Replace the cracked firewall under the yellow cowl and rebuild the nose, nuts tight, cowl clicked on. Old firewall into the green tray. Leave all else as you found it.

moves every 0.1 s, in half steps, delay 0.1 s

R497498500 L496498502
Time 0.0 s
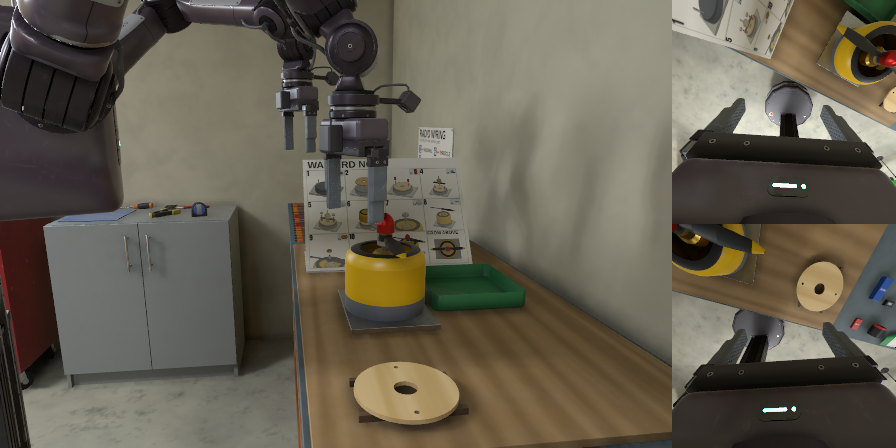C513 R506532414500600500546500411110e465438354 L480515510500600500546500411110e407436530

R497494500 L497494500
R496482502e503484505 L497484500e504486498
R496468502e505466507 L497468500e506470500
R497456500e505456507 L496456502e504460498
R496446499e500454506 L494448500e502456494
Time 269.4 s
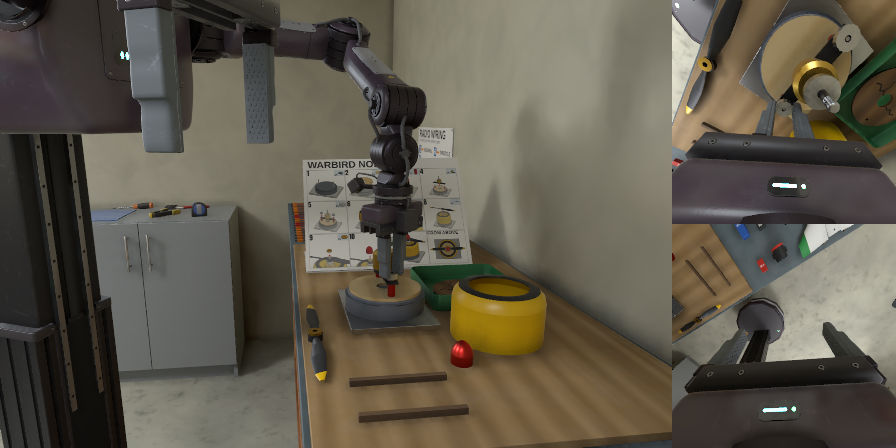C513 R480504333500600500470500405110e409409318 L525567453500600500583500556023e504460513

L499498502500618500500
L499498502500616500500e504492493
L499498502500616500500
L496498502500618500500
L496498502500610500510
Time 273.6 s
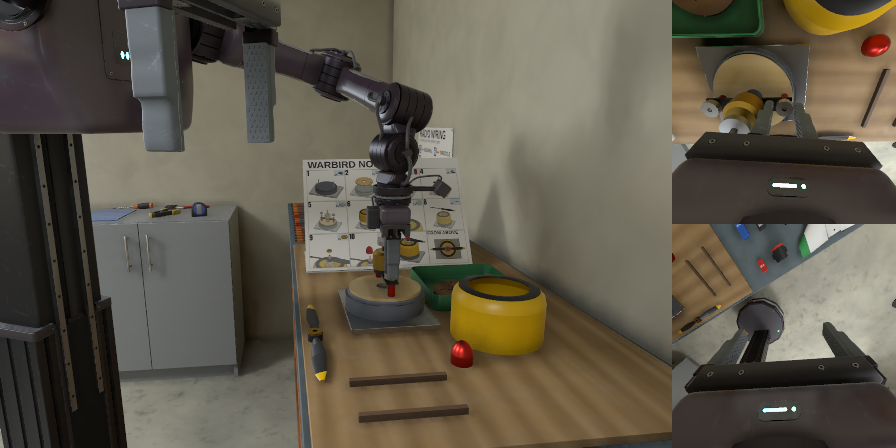C513 R480504333500600500470500405110e409409318 L525567453500600500504500400030e499475518

hold
hold
hold
hold
L497500503500550500500
L497500503500598500500
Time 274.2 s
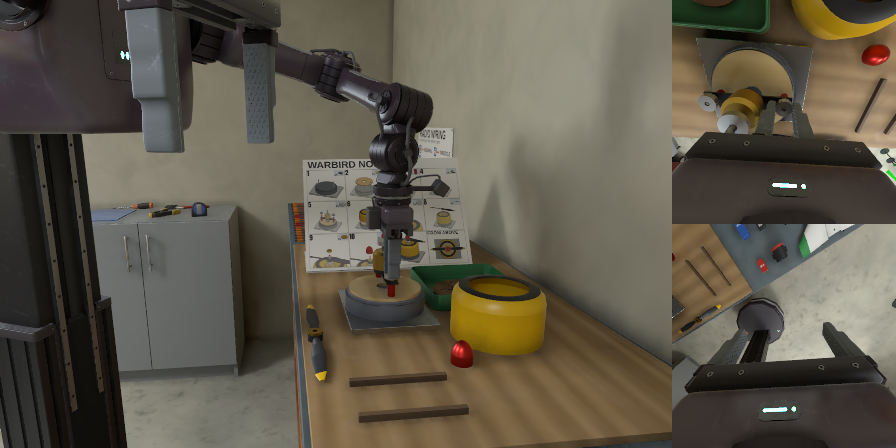C513 R480504333500600500470500405110e409409318 L525567453500600500505500400024e499476518

L497500503500614500500
L497500503500616500500e507484495
L499500502499616502500
L497500500500616500500
L499500502500616500500
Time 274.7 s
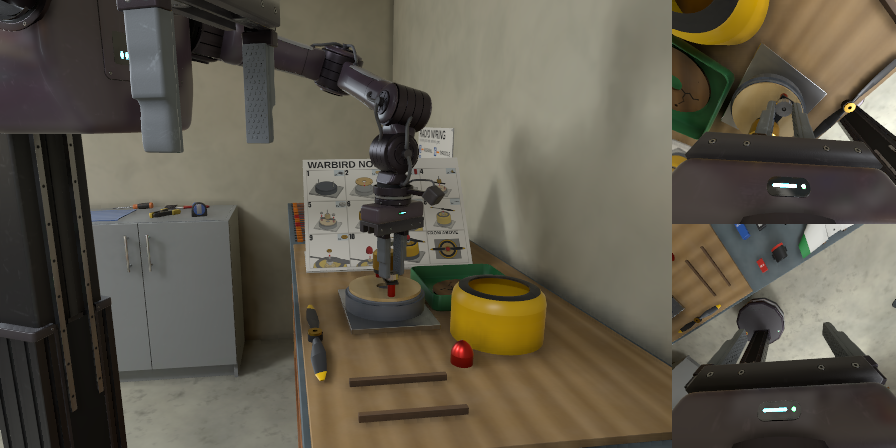C513 R480504333500600500470500405110e409409318 L525567453500600500420500440024e500472518

L497500503500616500500e508482491
L497500503500618500500
L497500503500618500500
L497500503500616500500
L497500503500616500500e508480491
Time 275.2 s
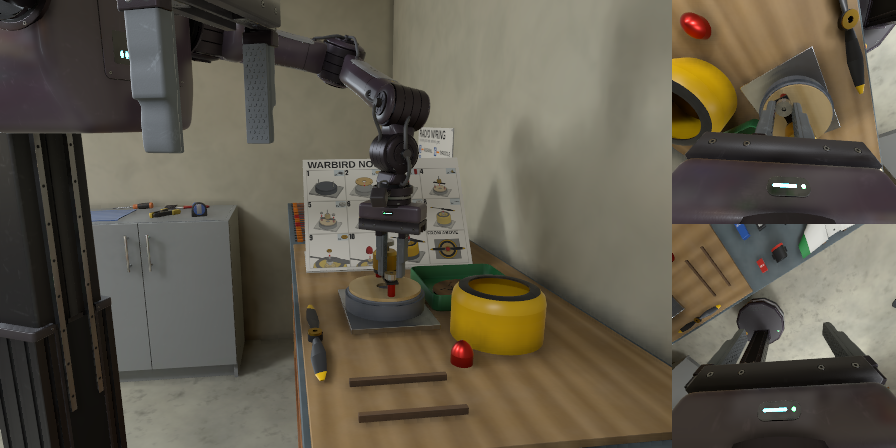C513 R480504333500600500470500405110e409409318 L525567453500600500416500554024e502468517

L497500503500616500500
L499500502500616500500
L499500502500616500500
L499500502500616500500e508476488
L497500503500616500500
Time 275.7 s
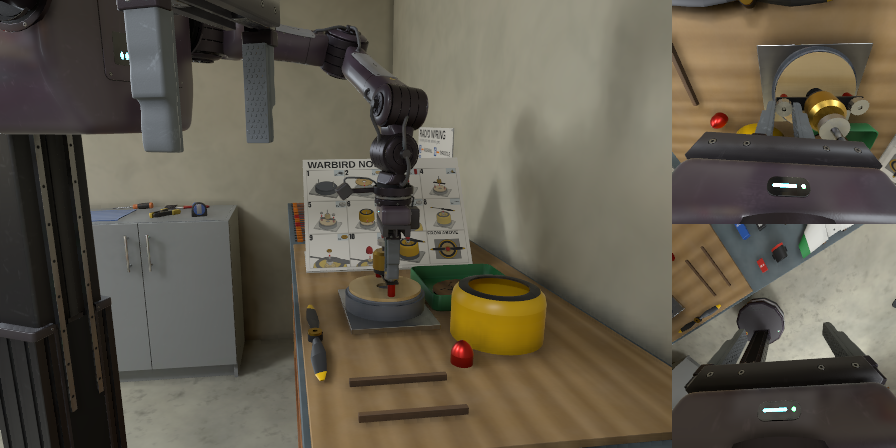C513 R480504333500600500470500405110e409409318 L525567453500600500510500599024e503464515

L497500503500618500500
L497500503500618500500
L497500503500616500500e507478485
L497500503500616500500
L497500503500616500500e504494493
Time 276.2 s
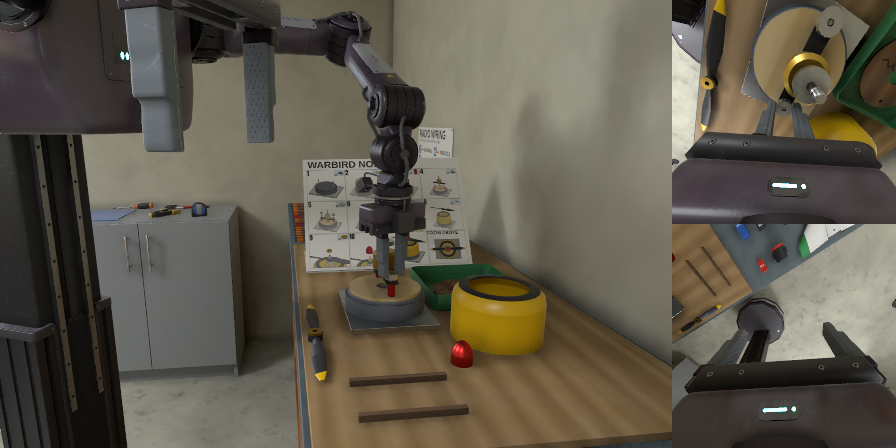C513 R480504333500600500470500405110e409409318 L525568453500600500594500535024e505457512

L499500502500616500500e501506498
L497500503500616500500e501504498
L497500503500616500500
L497500503500610500510
L497500503500574500506
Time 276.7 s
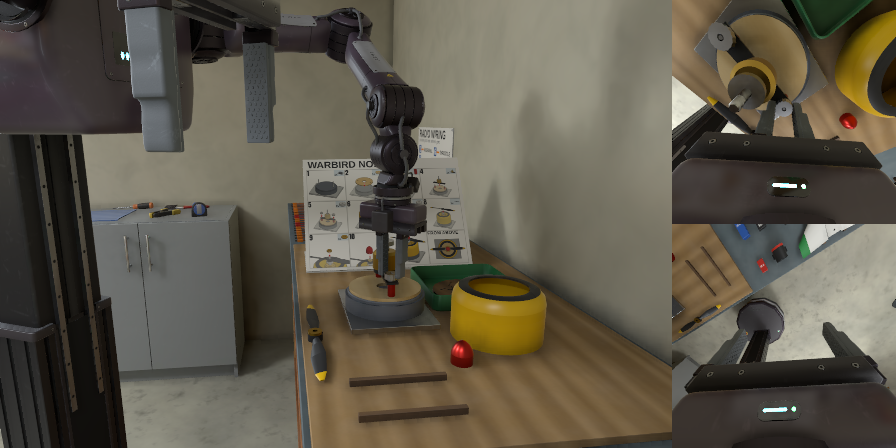C513 R480504333500600500470500405110e409409318 L525568453500600500574500433024e505456511

L497500503500534500500
L497500503500512500500
hold
L496500505
hold
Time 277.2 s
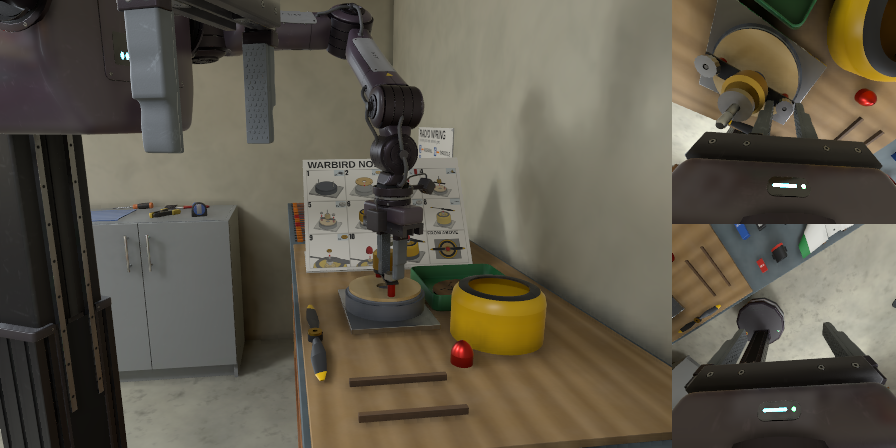C513 R480504333500600500470500405110e409409318 L524568453500600500554500416029e505454510

hold
hold
L499498502500454500500
L499496502500408500500
L500496500498390499500
L499498502498390499500
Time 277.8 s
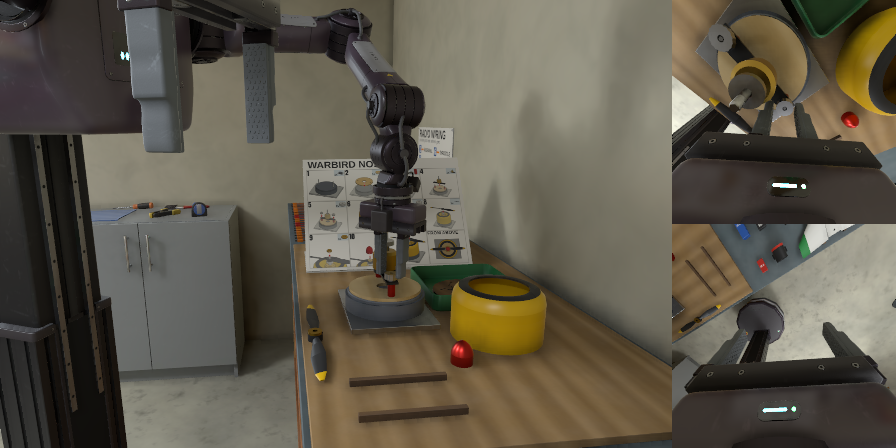C513 R480504333500600500470500405110e409409318 L524567453500600500585500448030e505456511

L499500502500392500500
L499500502500392500500e499518502
L497498500500390500500
L498498499500390500500
L499500502500390500500
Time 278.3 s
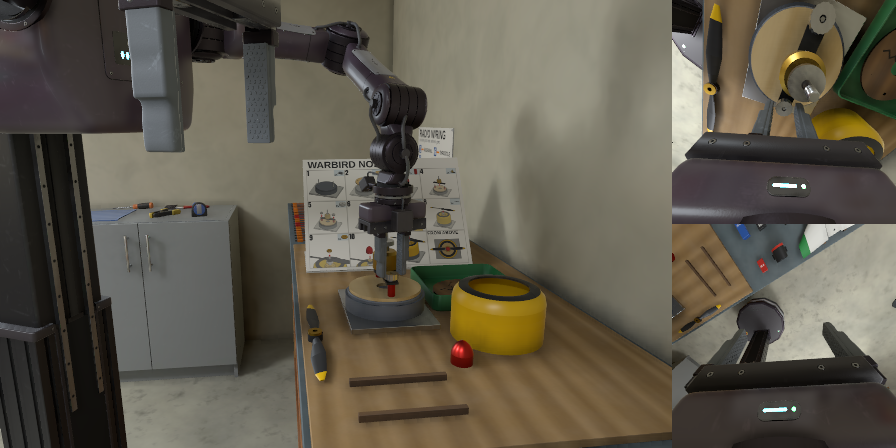C513 R480504333500600500470500405110e409409318 L524567453500600500588500547030e503462514

L499498502500390500500e497514503
L499498502500392500500
L497498500500390500500
L497500500500390500500
L499500502500392500500
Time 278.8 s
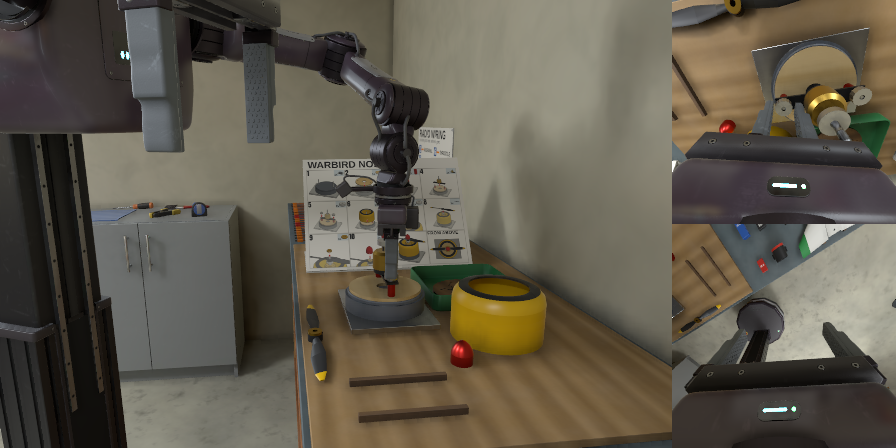C513 R480504333500600500470500405110e409409318 L524567453500600500504501600030e502466516

L499500502500390500500e500510497
L497498500502390501500
L496500502502392501500
L497502500500392500500
L497502503500390500500
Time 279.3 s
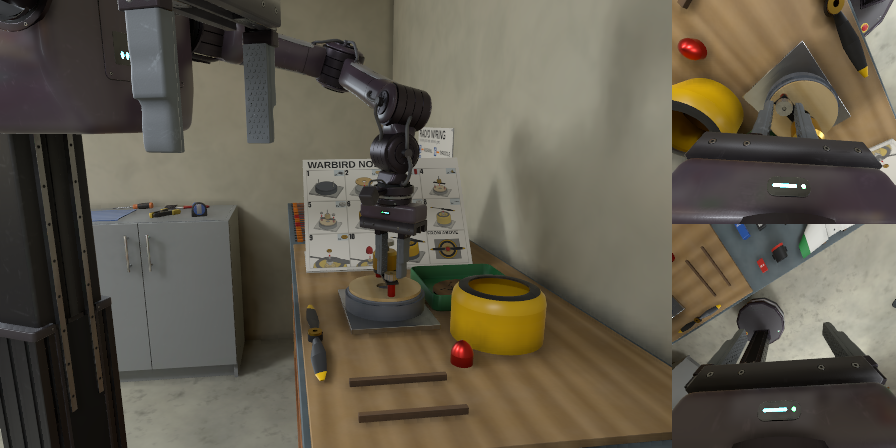C513 R480504333500600500470500405110e409409318 L524567453500600500416500554030e501470517

L499500502500396500480
L497498500500430500500
L497498500500466500500
L497498500500488500500
hold
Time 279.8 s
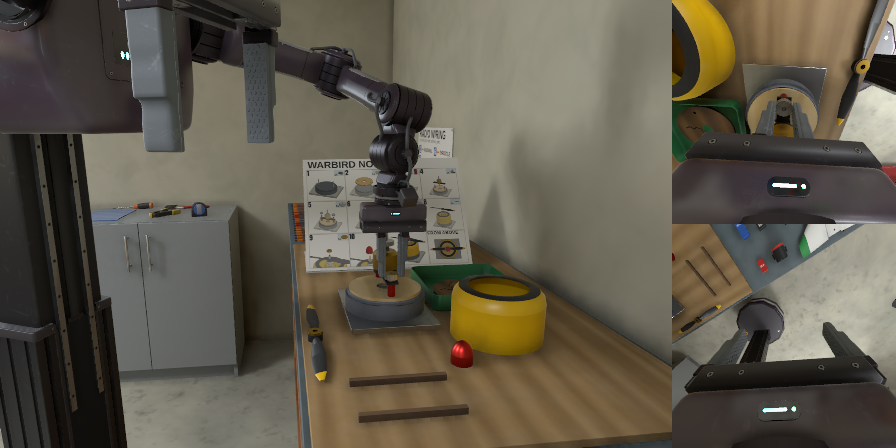C513 R480504333500600500470500405110e409409318 L525568453500600499400500491023e500474518

hold
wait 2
L497500500500546500500e508488491
L497500500500592500500
L497500500500608500500
L497500500500610500500
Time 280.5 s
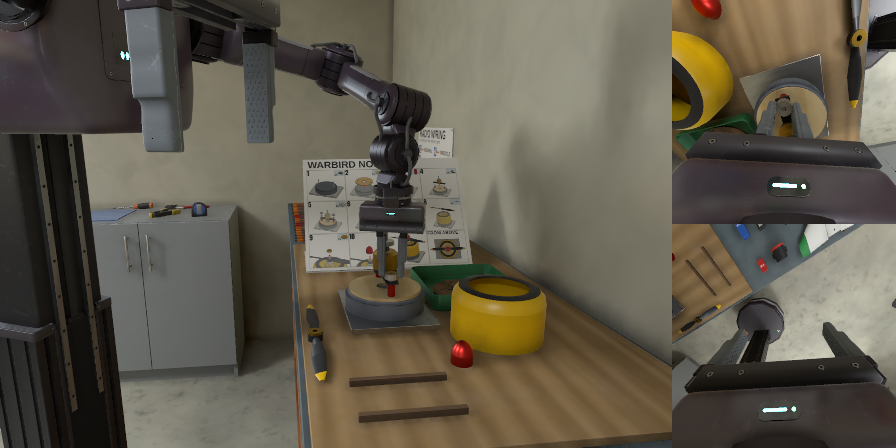C513 R480504333500600500470500405110e409409318 L525568453500600500406500535022e500472518

L497500500500610500500
L497500500500608500500e508482491
L496500502500608500500
L496500502498610499500
L496500502498610499500
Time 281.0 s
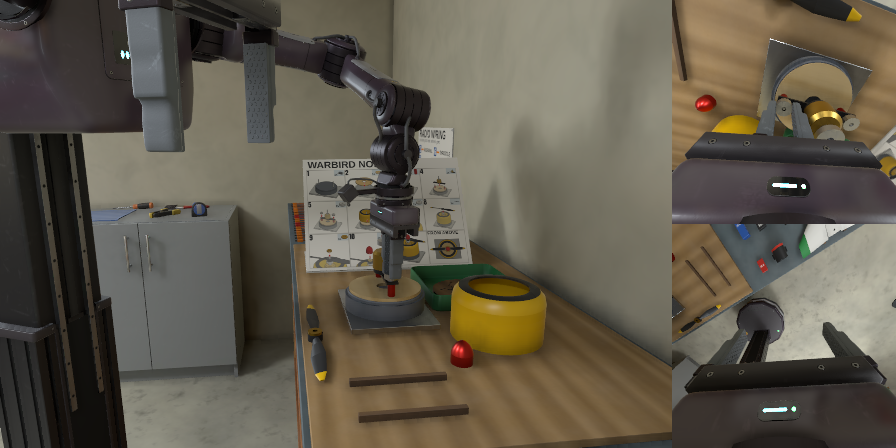C513 R480504333500600500470500405110e409409318 L525568453500600500482500598022e502468516

L496500502500608500500
L496500502500608500500e509480487
L496500502500610500500
L496500502500610500500
L497500503500610500500
